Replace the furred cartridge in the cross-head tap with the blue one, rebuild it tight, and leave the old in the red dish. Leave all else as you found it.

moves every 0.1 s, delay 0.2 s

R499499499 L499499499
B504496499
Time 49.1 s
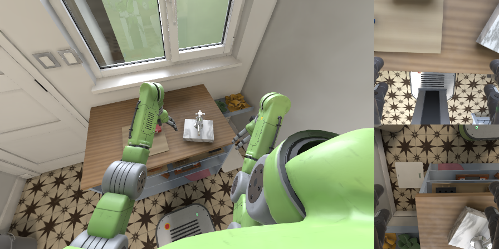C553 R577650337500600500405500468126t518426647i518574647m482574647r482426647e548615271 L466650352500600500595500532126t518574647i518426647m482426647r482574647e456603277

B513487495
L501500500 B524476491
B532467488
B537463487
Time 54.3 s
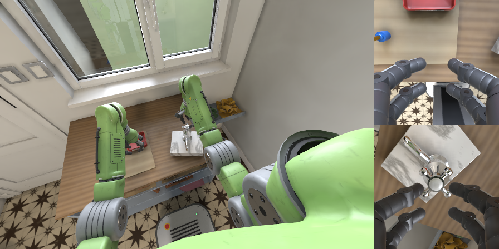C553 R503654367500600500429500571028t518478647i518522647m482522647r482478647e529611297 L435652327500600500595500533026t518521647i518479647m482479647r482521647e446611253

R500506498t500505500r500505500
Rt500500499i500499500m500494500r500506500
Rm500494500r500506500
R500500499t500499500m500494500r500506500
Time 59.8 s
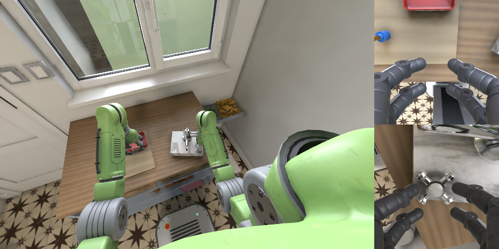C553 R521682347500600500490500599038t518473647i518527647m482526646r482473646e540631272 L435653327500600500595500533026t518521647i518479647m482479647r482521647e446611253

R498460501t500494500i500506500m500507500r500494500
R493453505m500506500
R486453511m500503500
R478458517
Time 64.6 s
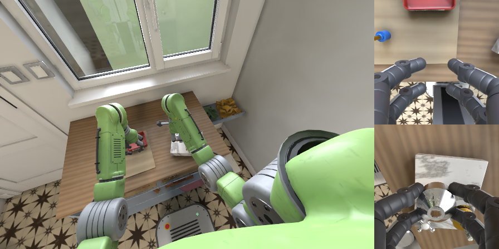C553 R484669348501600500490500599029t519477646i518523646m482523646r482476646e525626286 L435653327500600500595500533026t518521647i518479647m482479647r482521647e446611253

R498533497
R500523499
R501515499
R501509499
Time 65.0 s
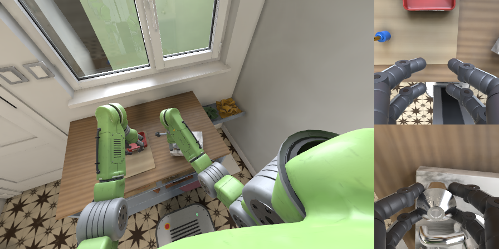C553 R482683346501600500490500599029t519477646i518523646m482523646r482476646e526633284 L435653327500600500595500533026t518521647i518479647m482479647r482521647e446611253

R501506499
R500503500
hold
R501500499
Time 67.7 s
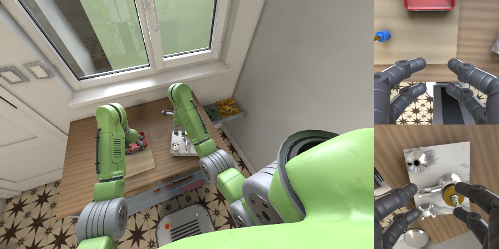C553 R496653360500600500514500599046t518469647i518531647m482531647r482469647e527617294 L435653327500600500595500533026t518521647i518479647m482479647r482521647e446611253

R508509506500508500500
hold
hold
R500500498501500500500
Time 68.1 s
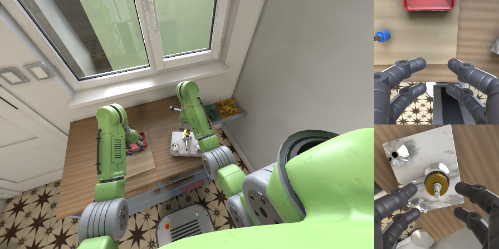C553 R500657364500600499525501597046t518469647i518531647m482531647r482469647e528618296 L435654327500600500595500533026t518521647i518479647m482479647r482521647e446612253

R500500499
hold
R500501500
R500506499
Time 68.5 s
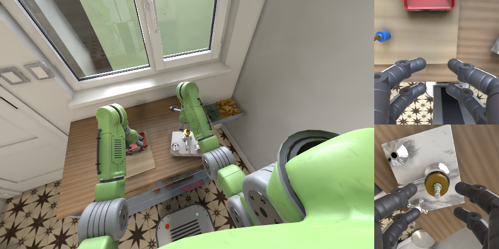C553 R500657364500600500525500597046t518469647i518531647m482531647r482469647e528619296 L435654327500600500595500533026t518521647i518479647m482479647r482521647e446612253

R500513499
R500520499
R500523499t500506500i500494500m500494500r500506500
R501521499
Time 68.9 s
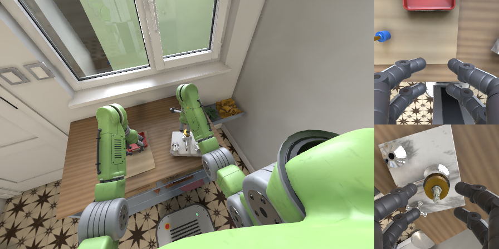C553 R500662364500600500525500597046t518469647i518531647m482531647r482469647e529622295 L435654327500600500595500533026t518521647i518479647m482479647r482521647e446612253

R501517499t500506500i500494500
R500513499t500506500i500494500m500494500r500506500
R500509498t500506500i500494500m500494500r500506500
R500504498t500506500i500494500m500494500r500506500
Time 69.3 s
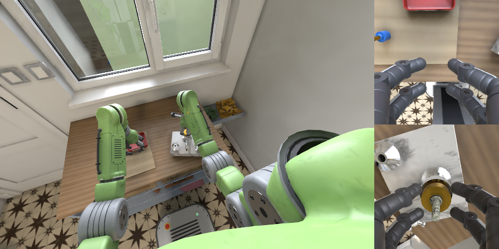C553 R500670364500600500525500597033t518476647i518525647m482525647r482475647e529626294 L435654327500600500595500533026t518521647i518479647m482479647r482521647e446612253

R500501499t500506500i500494500m500494500r500506500
Rt500506500i500494500m500494500r500506500
Rt500502499i500497499m500498499r500502499
Rt500513494i500480491m500480491r500520491
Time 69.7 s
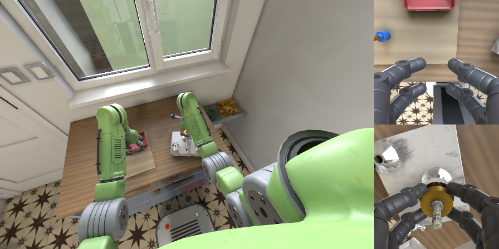C553 R500672364500600500525500597021t519482648i518519648m482519648r482481648e529627294 L435654327500600500595500533026t518521647i518479647m482479647r482521647e446612253

Rt500527486i500462478m500462478r500538478
Rt500532481i500456470m500455470r500544471
R500498499500498500500t499525487i500465480m500464480r500536480
R500498499500479500500t498527485i500461476m500462477r500539476
R500497499500458500500t498523488i500466480m500466481r500535480
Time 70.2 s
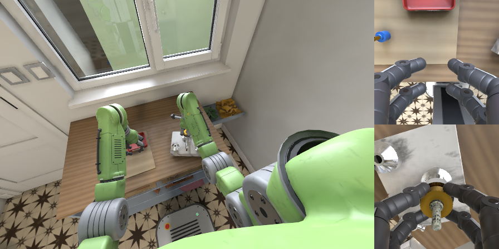C553 R500672364500600500524500597014t520486645i518516646m482516645r482484645e529627294 L435654327500600500595500533026t518521647i518479647m482479647r482521647e446612253

R500497499501446500500t498524487i500463478m500464479r500537478
R500498499501443500500t498528484i500459474m500460474r500541474
R500498499500442500500t498531481i500456469m500456470r500545469
R500498499500442500500t498532480i500454467m500455468r500546467
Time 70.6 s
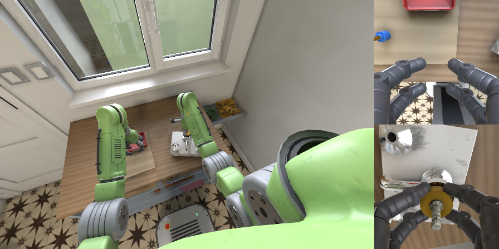C553 R500672364500600500466500594014t520486645i518516646m482516645r482484646e529625293 L435654327500600500595500533026t518521647i518479647m482479647r482521647e446612253

R500497499500442500500
R501497499500442500500
R501497499500443500500
R501497499500443500500
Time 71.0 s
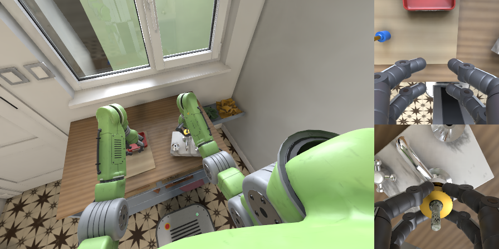C553 R500672364500600500407500537008t522490644i518515645m482515645r482483645e529622293 L435654327500600500595500533026t518521647i518479647m482479647r482521647e446612253

R501497499500443500500
R501497500500442500500
R500497500500442500500
R500497500500442500500
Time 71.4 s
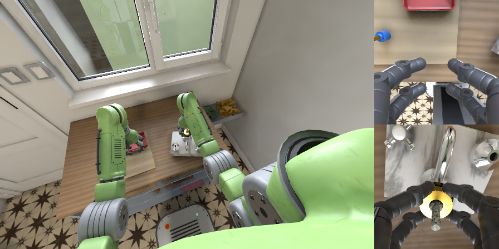C553 R500672364500600500410500457008t522491644i518515645m482515645r482483645e530619292 L435654327500600500595500533026t518521647i518479647m482479647r482521647e446612253

R500497500500443500500
R500497500500443500500
R500497500501442500500
R500497500501442500500
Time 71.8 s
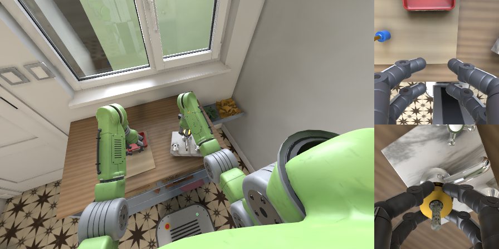C553 R500672364499600500481499402008t522491643i518515645m482515645r482484645e530616293 L435654327500600500595500533026t518521647i518479647m482479647r482521647e446612253

R500497500501443499500
R500497500501443499500
R499497499501442500500
R499497499500442500500
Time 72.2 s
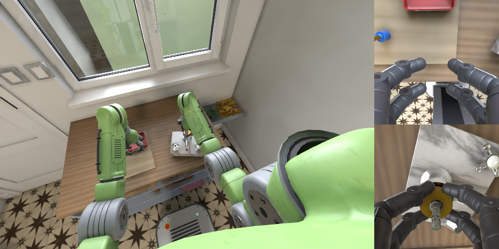C553 R500672364500600500550500414008t522491643i518515645m482515645r482483645e530613292 L435654327500600500595500533026t518521647i518479647m482479647r482521647e446612253

R499497499500442500500
R499497499501443500500
R499497499501443500500
R499497499501442500500
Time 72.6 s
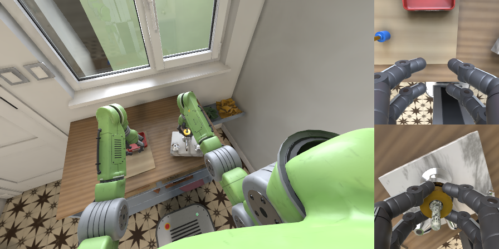C553 R500672364500600500599500489008t522491643i518515645m482515645r482483645e530610292 L435654327500600500595500533026t518521647i518479647m482479647r482521647e446612253

R500497499500442501500e500499501
R500497499500445501500t497526483
R500497498501464500500t497520488i500464477m500464477r500538477
R500496498501485500500t496502498i500486493m500486493r500516493
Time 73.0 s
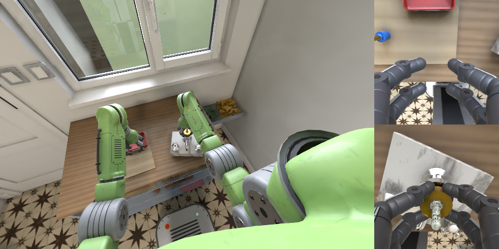C553 R500671364500600499576501565008t522491643i518514645m482515645r482483646e530607292 L435653327500600500595500533026t518521647i518479647m482479647r482521647e446612253

Rt496487503i500506501m500506501r500496501
Rt496485503i500510501m500509501r500492501
R500497498t497485503i500511501m500510501r500492501
Rt498491501i500510501m500508501r500493500
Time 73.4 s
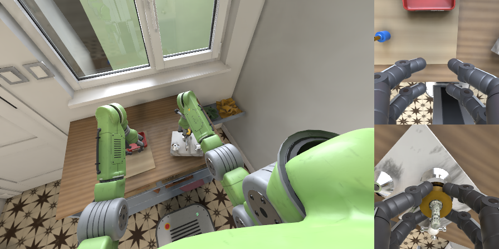C553 R500671364500600500566500575017t520484645i518517646m482518646r482481646e530607292 L435653327500600500595500533026t518521647i518479647m482479647r482521647e446612253

Rt500498500i500503500m500503500r500498500
Rt500502500m500499500
R500501499i500498500r500502500
R501501499
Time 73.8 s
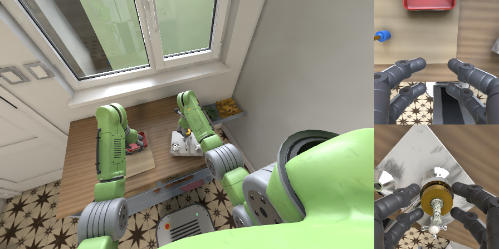C553 R500670364500600500566500575038t518473647i518527647m482526647r482474647e530607292 L435653327500600500595500533026t518521647i518479647m482479647r482521647e446612253

R501501499
hold
hold
hold
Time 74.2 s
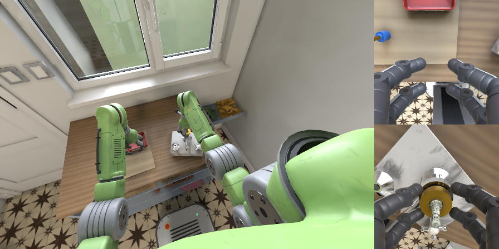C553 R500671364500600500566500575034t518475647i518525647m482524647r482476647e530607292 L435653327500600500595500533026t518521647i518479647m482479647r482521647e446612253

R500499499500523500500
R500499499500546500500
R500499499500557500500
R500499499500557500500
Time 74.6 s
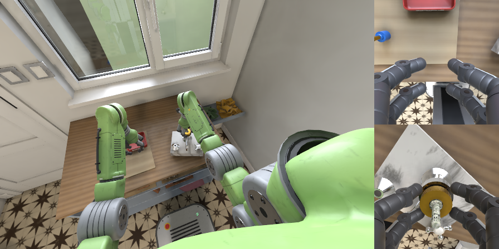C553 R500671364500600500586500550034t518475647i518525647m482524647r482476647e530609292 L435653327500600500595500533026t518521647i518479647m482479647r482521647e446612253

R500499499500557500500
R500500499500557500500
R500500499500558500500
R500500499500558500500
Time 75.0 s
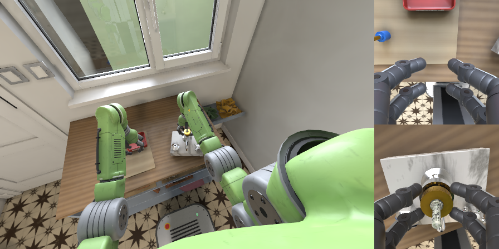C553 R500671364500600500592500461034t518475647i518525647m482524647r482476647e530613293 L435653327500600500595500533026t518521647i518479647m482479647r482521647e446612253

R501499499500557500500
R501499499500557500500
R500499499500557500500e499505502
R500500499500557500500
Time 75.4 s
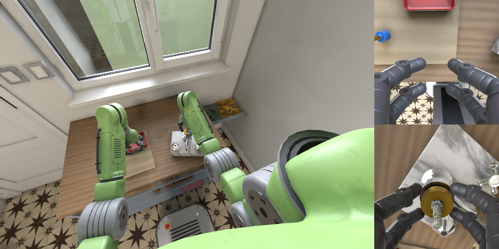C553 R500671364500600500543500410034t518475647i518525647m482524647r482476647e530617293 L435653327500600500595500533026t518521647i518479647m482479647r482521647e446612253

R500500499500557500500
R500500499500558500500
R500499499499557500500
R500499499499557500500
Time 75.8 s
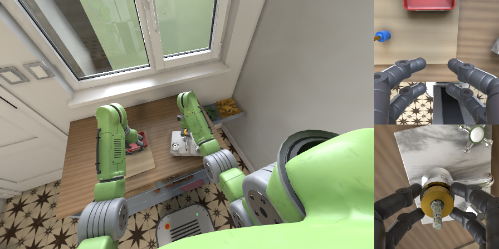C553 R500671364500600500453500412034t518475647i518525647m482524647r482476647e530620293 L435653327500600500595500533026t518521647i518479647m482479647r482521647e446612253

R501499499500557500500
R500499499500557500500
R500500499500557500500
R500500499500557500500
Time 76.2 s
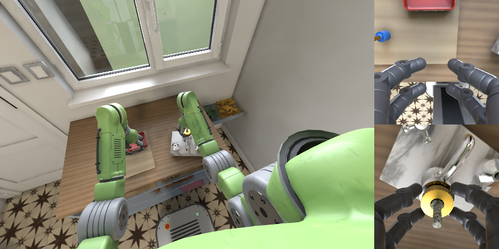C553 R500671364500600500406500465034t518475647i518525647m482524647r482476647e529623294 L435653327500600500595500533026t518521647i518479647m482479647r482521647e446612253

R500499499500558500500
R500499499500558500500
R500499499500557500500
R501500499500557500500
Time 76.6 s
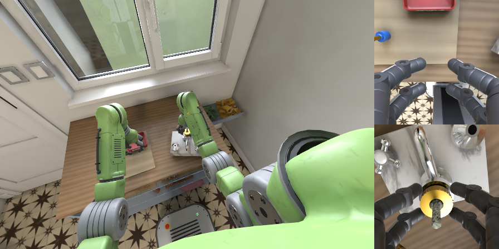C553 R500671364500600500411500545034t518475647i518525647m482524647r482476647e529627294 L435653327500600500595500533026t518521647i518479647m482479647r482521647e446612253

R501499499500557500500e500504503
R501499499500557500500t500504500i500497500m500497500r500503500
R500499499500557500500t500506500i500495500m500495500r500505500
R500500499500554500500t500506500i500495500r500505500
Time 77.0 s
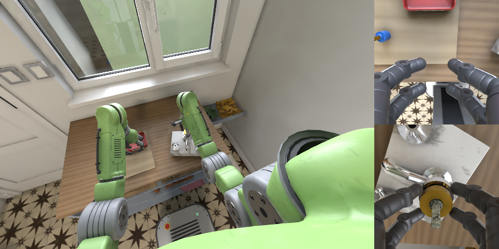C553 R500671364500600500473500596033t518476647i518524647m482524647r482476647e529629295 L435653327500600500595500533026t518521647i518479647m482479647r482521647e446612253

R500499499500534501500t500506500i500495500m500495500r500505500
R500499499500513500500t500500499i500495500m500495500r500501500
R500499499i500495500m500495500r500499500
Rt500509497i500490497m500490497r500510497
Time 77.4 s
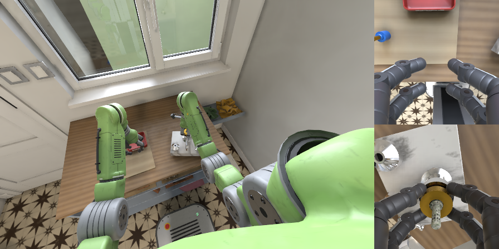C553 R500671364500600500524500597023t518480647i518519647m482519647r482480647e528631296 L435653327500600500595500533026t518521647i518479647m482479647r482521647e446612253

Rt500524491i500473487m500473487r500530486
Rt500530486i500464479m500464479r500539478
R500498498r500537479
Rt499525487
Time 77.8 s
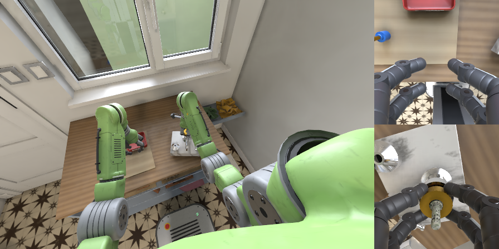C553 R500671364500600500524500597015t520485646i518516646m482516646r482484646e528631296 L435653327500600500595500533026t518521647i518479647m482479647r482521647e446612253

Rt499525486i500463477m500463477r500537478
Rt498524487i500463478m500464478r500536479
Rt498525487i500463477m500463478r500537478
Rt498528485i500459473m500460474r500541474
R500497498501488500500t498532480i500454466m500454467r500546467
R500497498501466500500
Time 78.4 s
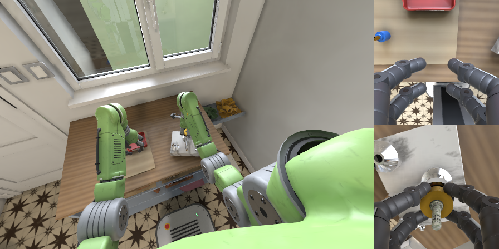C553 R500671363500600500522500597014t520486645i518516646m482516646r482484646e528631295 L435653327500600500595500533026t518521647i518479647m482479647r482521647e446612253

R500497499500449500500
R500497499500443500500i501454467
R500497499500442500500
R500497499500442500500
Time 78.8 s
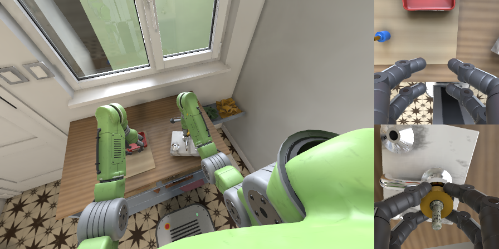C553 R500671364500600500453500588013t521487645i518516646m482515645r482484645e529629294 L435653327500600500595500533026t518521647i518479647m482479647r482521647e446612253

R500497499500443500500
R500497498500443500500
R500497498500443500500
R500497498500442500500t497531481i501454467m501455467r501546467
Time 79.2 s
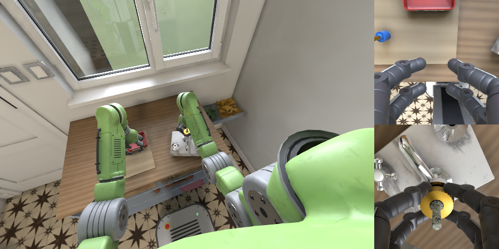C553 R500671364500600500406500535013t521487645i518516646m482515645r482484645e529627294 L435653327500600500595500533026t518521647i518479647m482479647r482521647e446612253

R500497498500442500500
R500497498500443500500i501454466m501455467r501545467
R500497498500443500500i501454466m501455467r501545467
R500497499500443500500i501454466m501455467r501545467
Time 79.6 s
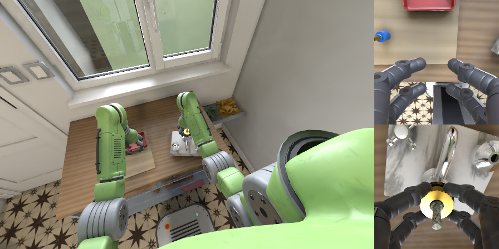C553 R500671363500600500416500446013t520487645i518516646m482515645r482484645e529624293 L435653327500600500595500533026t518521647i518479647m482479647r482521647e446612253

R500497498500443500500i502454466m502455467r502545467
R500497498501442500500i502454466m502455467r502545467
R500497499501442500500i502454465m502455467r502545467
R500497499500443500500i502454466m502455467r502545467
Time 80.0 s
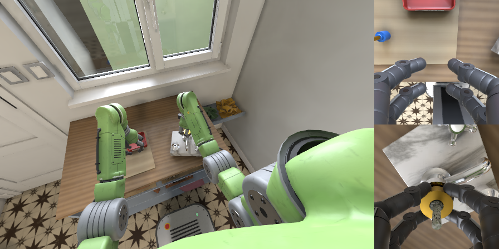C553 R500671363500600500473500404013t520487645i518516646m482515645r482484645e529621293 L435653327500600500595500533026t518521647i518479647m482479647r482521647e446612253

R500497499500443500500i502454466m502455467r502545467
R500497499500443500500i502454466m502455467r502545467
R500497499500442500500i502454466m502455467r502545467
R500497498500442500500i502454466m502455467r502545467
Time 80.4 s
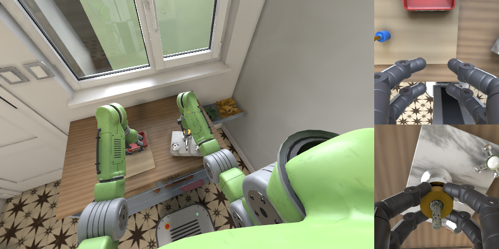C553 R500671364500600500561500421013t520487645i518516646m482516645r482484645e529617293 L435653327500600500595500533026t518521647i518479647m482479647r482521647e446612253

R500497498501442500500i502454466m502455467r502545467
R500497499500443501500t496531481i502454466m502455467r502545467
R500497499500443500500i502454466m502455467r502545467
R500497498500443500500i502454466m502455467r502545467
